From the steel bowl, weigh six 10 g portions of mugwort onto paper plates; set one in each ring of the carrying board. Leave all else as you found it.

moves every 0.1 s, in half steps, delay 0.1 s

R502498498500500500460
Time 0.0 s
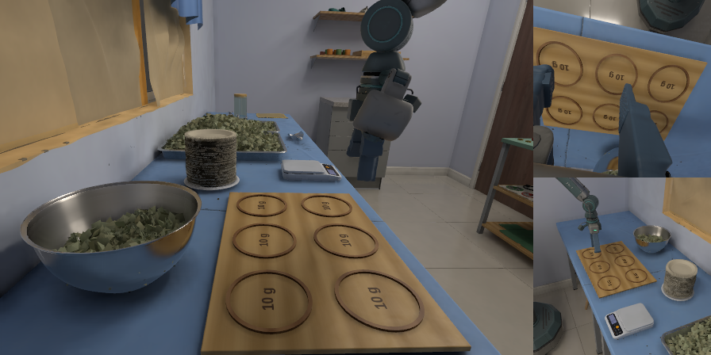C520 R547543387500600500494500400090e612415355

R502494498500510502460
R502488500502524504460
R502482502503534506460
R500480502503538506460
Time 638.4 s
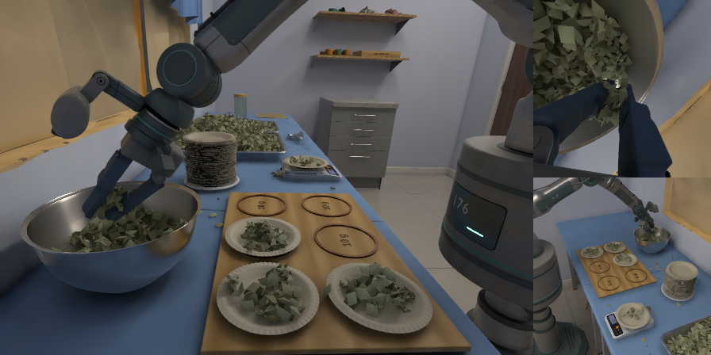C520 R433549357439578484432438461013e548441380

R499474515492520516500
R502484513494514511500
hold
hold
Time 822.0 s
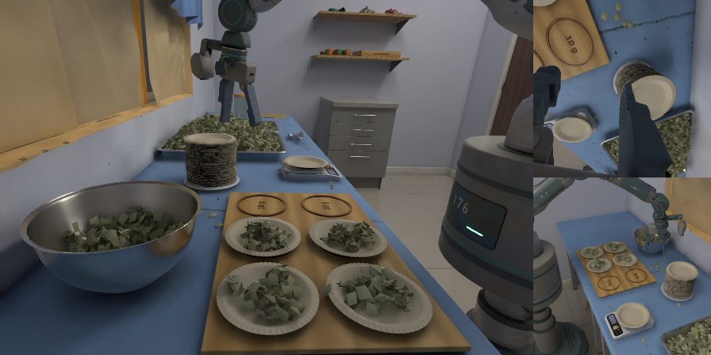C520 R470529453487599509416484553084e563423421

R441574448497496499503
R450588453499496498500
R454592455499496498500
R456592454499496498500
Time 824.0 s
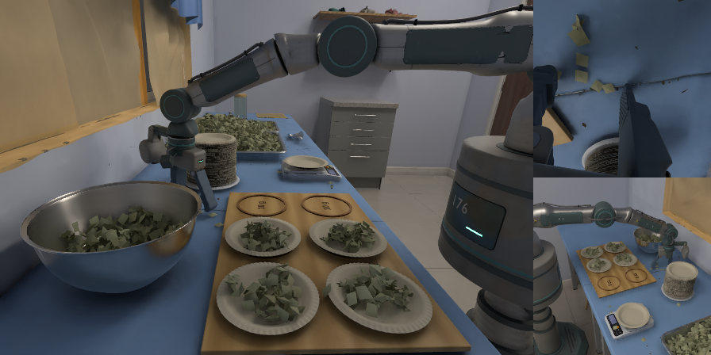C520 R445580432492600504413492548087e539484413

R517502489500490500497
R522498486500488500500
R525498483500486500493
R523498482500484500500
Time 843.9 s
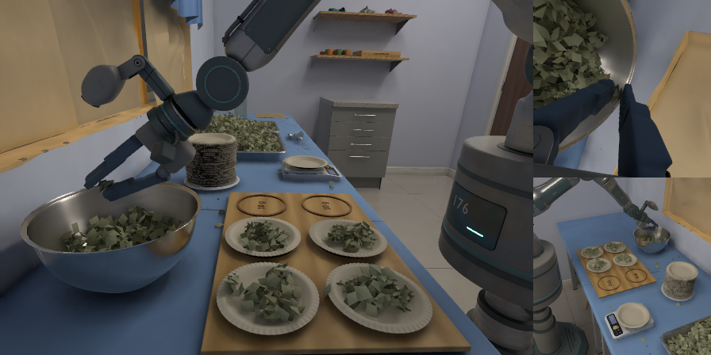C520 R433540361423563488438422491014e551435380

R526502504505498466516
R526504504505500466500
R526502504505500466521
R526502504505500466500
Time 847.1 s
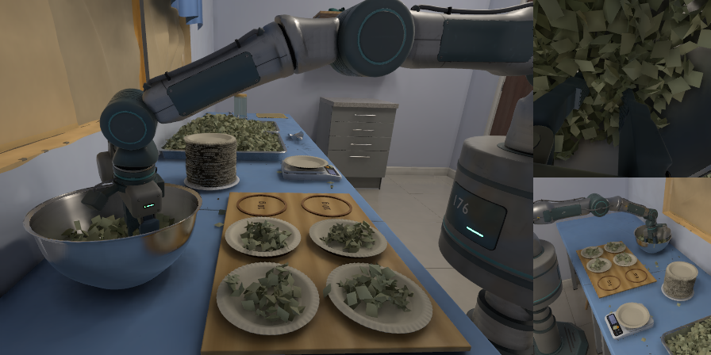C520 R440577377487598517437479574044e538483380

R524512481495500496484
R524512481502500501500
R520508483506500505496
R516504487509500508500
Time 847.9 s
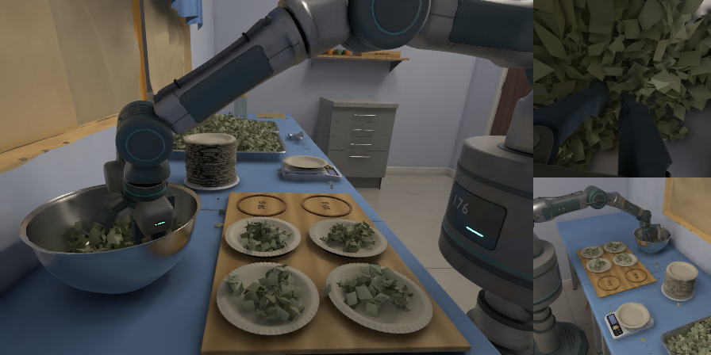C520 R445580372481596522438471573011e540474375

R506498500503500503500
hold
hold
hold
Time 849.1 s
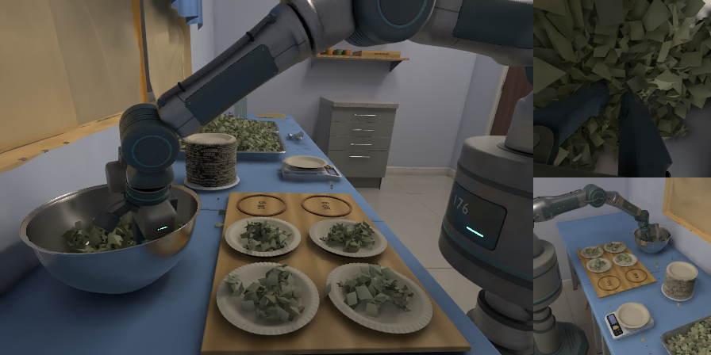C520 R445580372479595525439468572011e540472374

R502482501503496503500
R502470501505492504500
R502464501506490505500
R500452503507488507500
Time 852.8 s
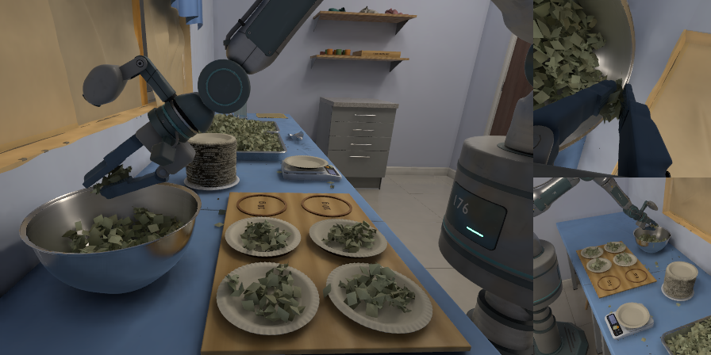C520 R432540361420559488442419492011e551435380

hold
hold
hold
hold
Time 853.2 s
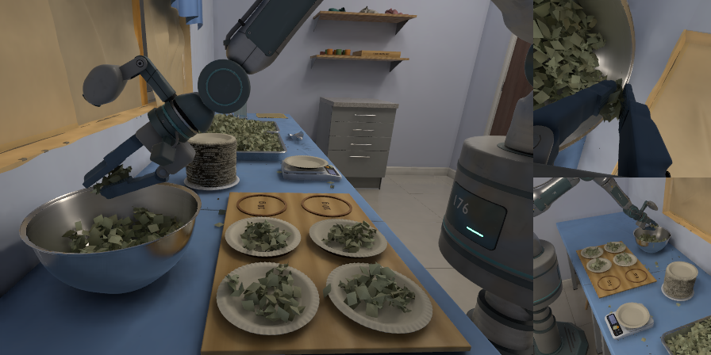C520 R432540361420559488442419492011e551435380

hold
hold
hold
hold
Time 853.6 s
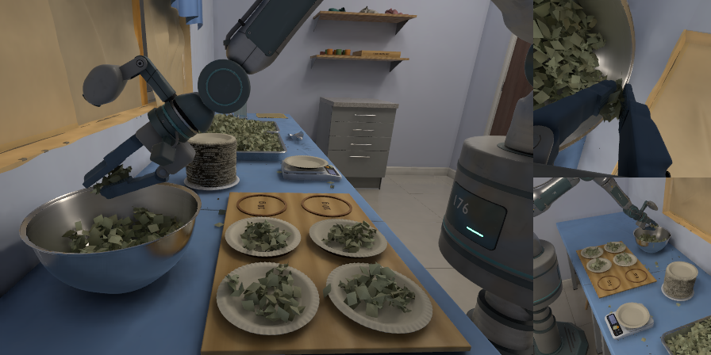C520 R432540361420559488442419492011e551435380

hold
hold
hold
hold
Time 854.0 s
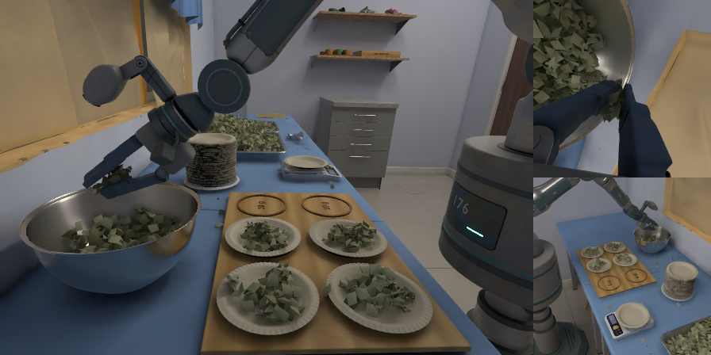C520 R432540361420559488442419492011e551435380

hold
hold
hold
hold
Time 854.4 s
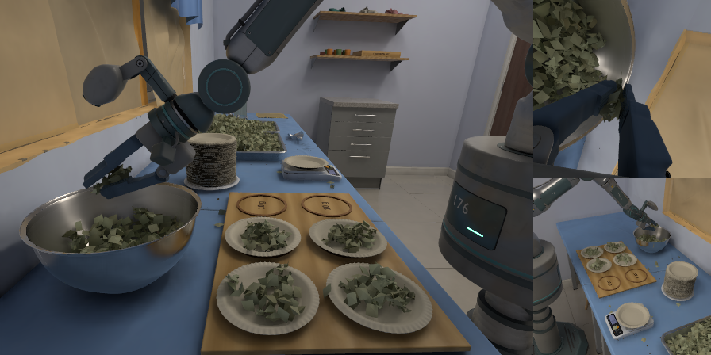C520 R432540361420559488442419492011e551435380

hold
hold
hold
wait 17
R519518464
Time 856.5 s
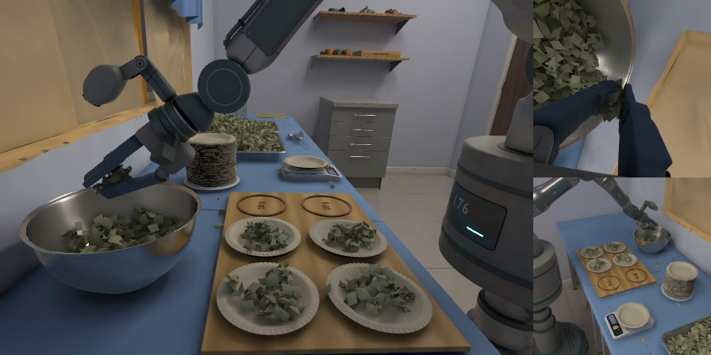C520 R432540361420559488442419492011e551435380

R531536448
R520534515
R495510596
R496498544
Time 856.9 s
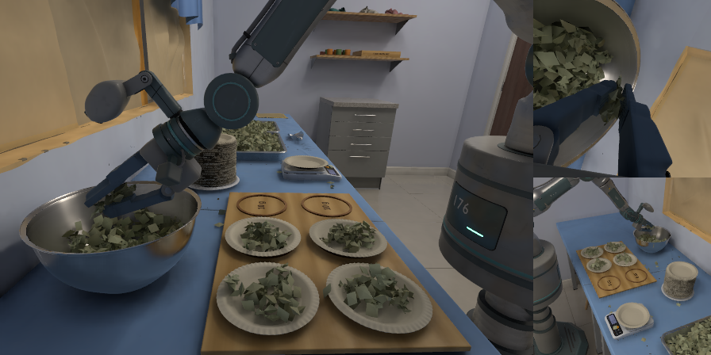C520 R435545357420559488442419491011e551437378

R513496435
R510496457502498500500
R490492567
R478476578
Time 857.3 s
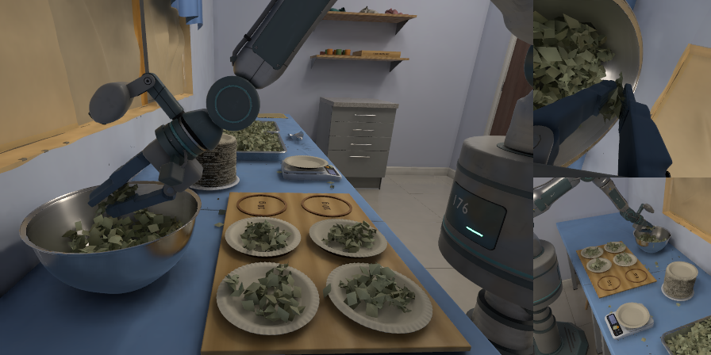C520 R436545357420559488442419491011e551437378

R483460492
R494464441
R499482465
hold
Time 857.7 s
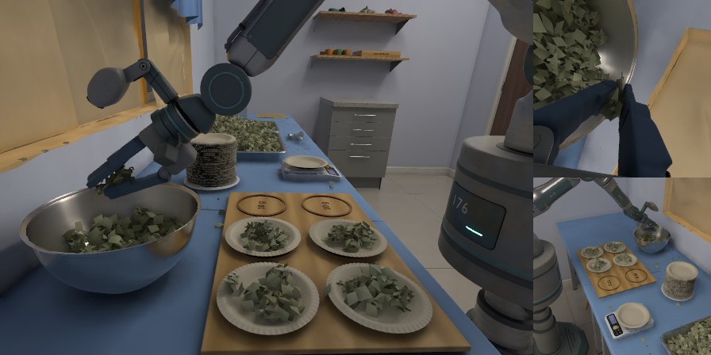C520 R432540362420559488442419491011e551435381

hold
hold
R504496501
hold
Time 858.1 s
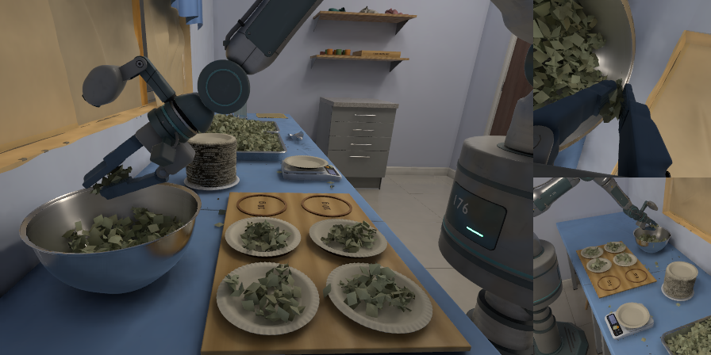C520 R432540361420559488442419491011e551435380

hold
hold
hold
hold
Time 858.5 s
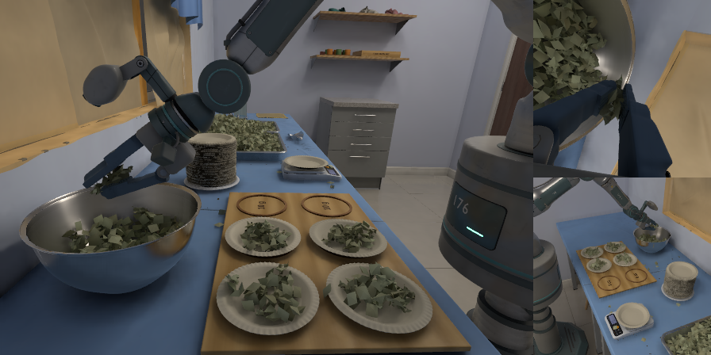C520 R432540361420559488442419491011e551435380

hold
hold
hold
hold
hold
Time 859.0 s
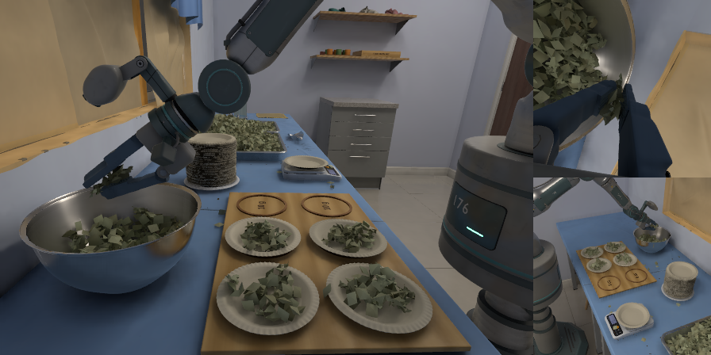C520 R432540361420559488442419491011e551435380

hold
hold
hold
hold
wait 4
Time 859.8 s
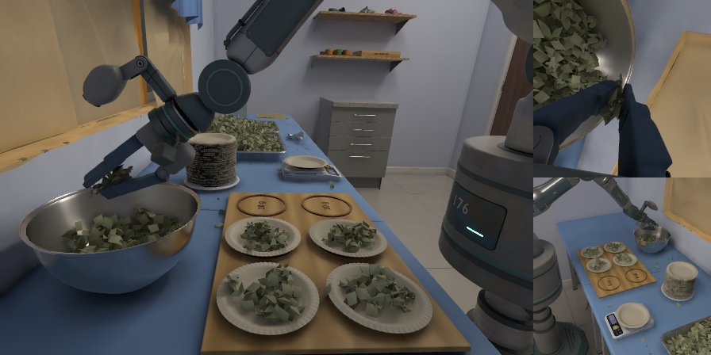C520 R432540361420559488442419491011e551435380

hold
hold
hold
hold
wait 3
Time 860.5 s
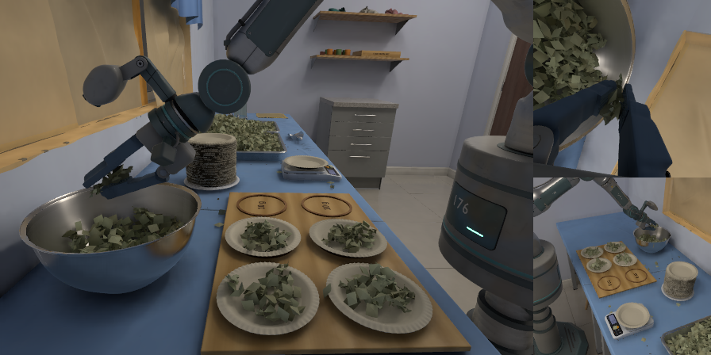C520 R432540361420559488442419491011e551435380

hold
hold
hold
hold
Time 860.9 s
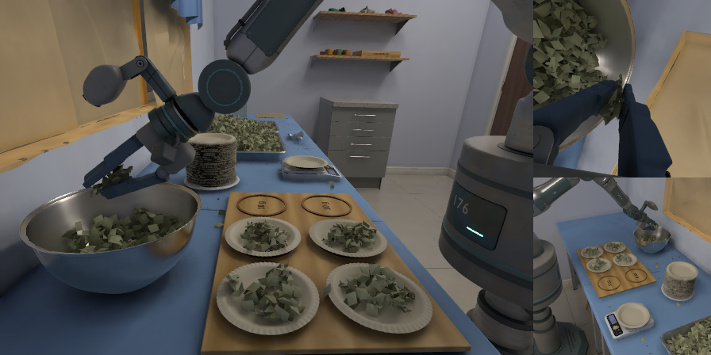C520 R432540361420559488442419491011e551435380

hold
hold
hold
hold
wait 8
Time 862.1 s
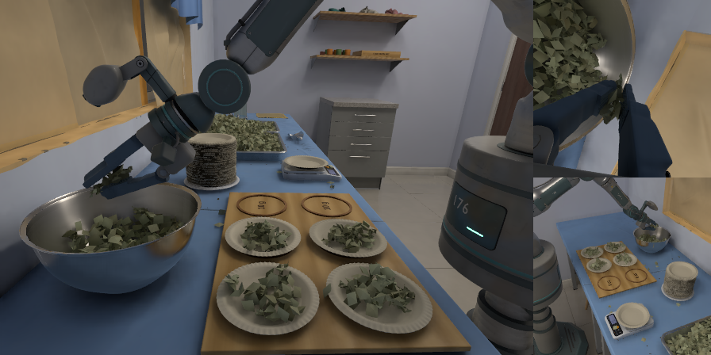C520 R432540361420559488442419491011e551435380

hold
hold
hold
hold
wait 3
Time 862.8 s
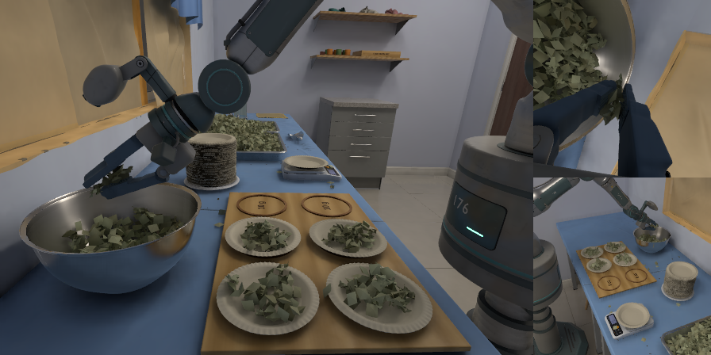C520 R432540361420559488442419491011e551435380

hold
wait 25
R502494512500502500500
R504490527500504500500
R507486548500506500500
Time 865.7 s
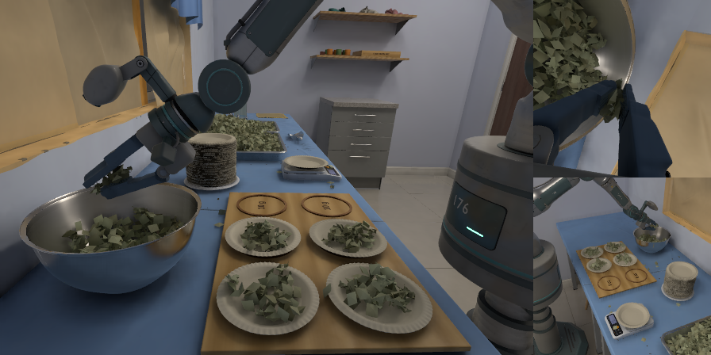C520 R432540362420559488442419491011e551435381

R510482562500508500500
R512478580500510500500
R515474590500512500500
R519474598500514500500
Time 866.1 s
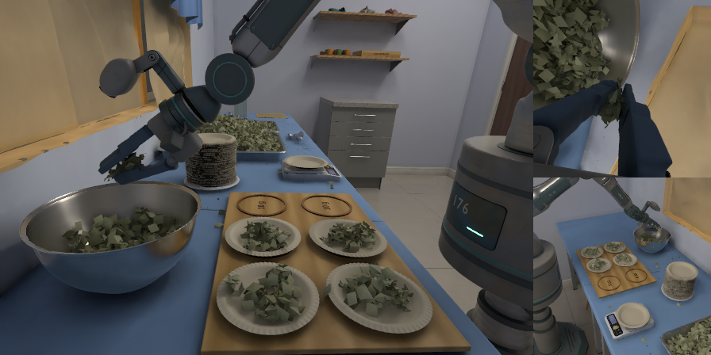C520 R433537373419559492441419494011e553431386

R521472598500514500500
R524474597500514500500
R526472597500514500500
R528476596500514500500
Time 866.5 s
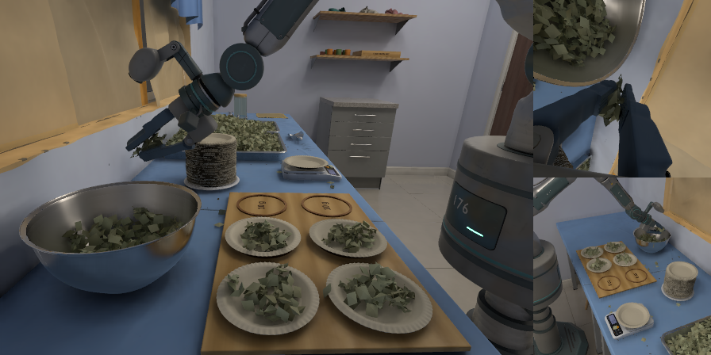C520 R437532393419559499441419500011e556426394

R531478595500514500500
R535484594500516500500
R537486594502516500500
R539490593502516500500
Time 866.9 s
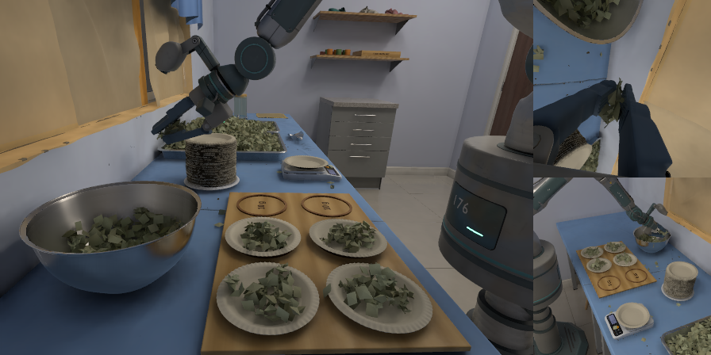C520 R443528412419559507442419506011e560421402

R540494594500514500500
R544496592500516500500
R547498591500516500500
R551496588502516500500
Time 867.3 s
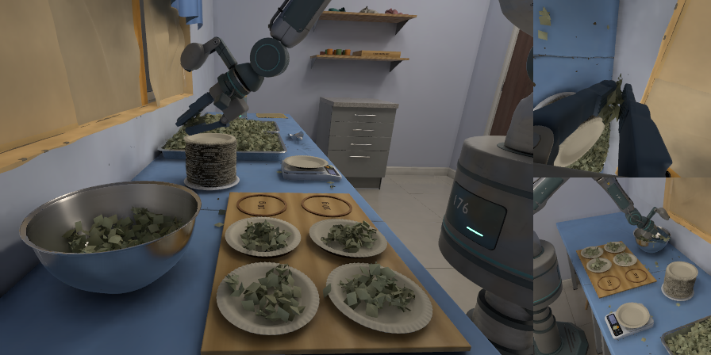C520 R450527431420559515442419512011e564418409

R553496588502516500500
R555498585500516500500
R557498583500516500500
R558496582500516500500
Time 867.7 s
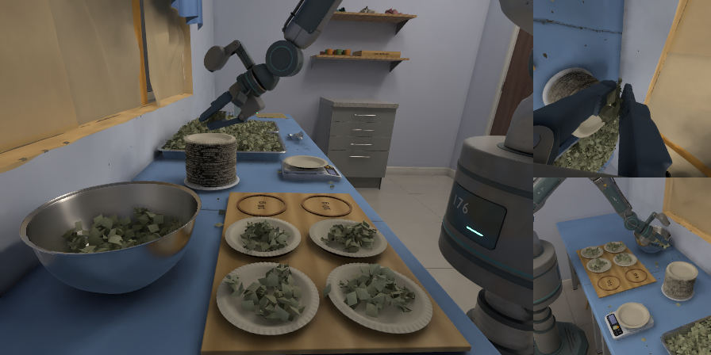C520 R460527448423559524444419518011e568416416

R562496580502516499500
R564498579502516499500
R566498577502516499500
R569496577500516500500
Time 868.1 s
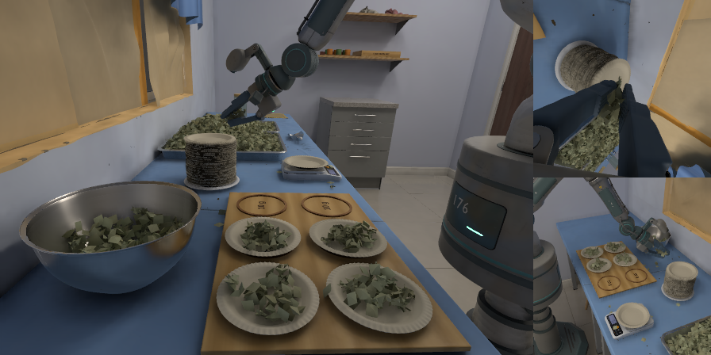C520 R472527465426559532446419523011e573413422

R572498572500516500500
R573502571500516500500
R573508568502518499500
R574518566502518499500
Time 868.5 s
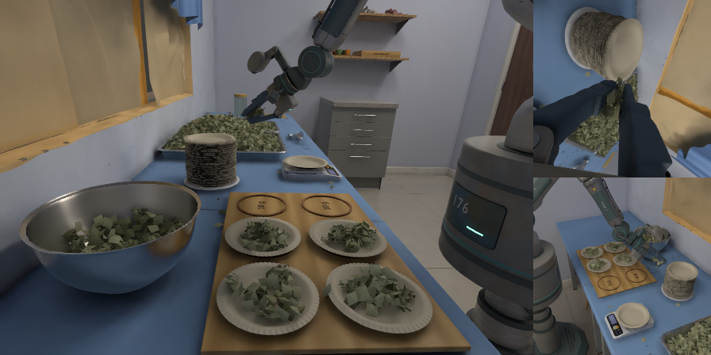C520 R485528480429559539449419529011e578411429

R574526560500516500500
R575538556500516500500
R572544552500516500500
R571552547502514499500
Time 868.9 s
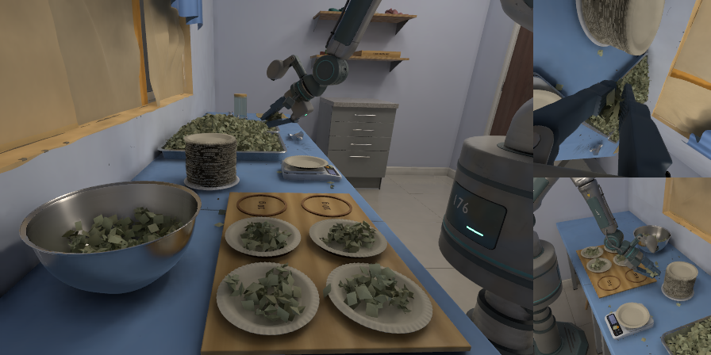C520 R500533493434559547453419535011e581413436

R571552546502514499500
R572554545502514499500
R572556542500514500500
R571556538500514500500
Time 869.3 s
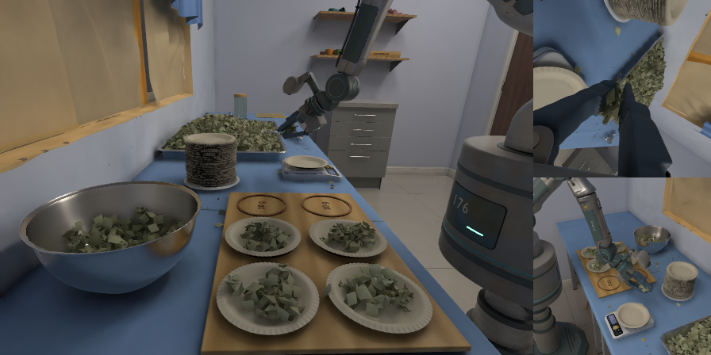C520 R514544503439559553456419539011e581419445

R571556535500514500500
R559558526501512499500
R544560518499508499500
R524546506488504489500
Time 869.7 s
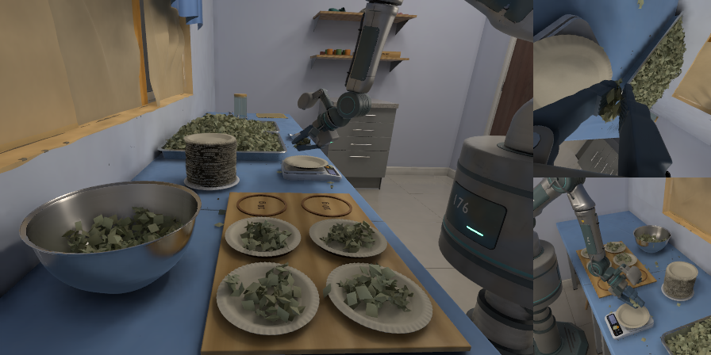C520 R527556510444559558459419543011e582427454

R514524497478502480504
R505504491472502474500
R507502490471500473521
R499494501470500473500
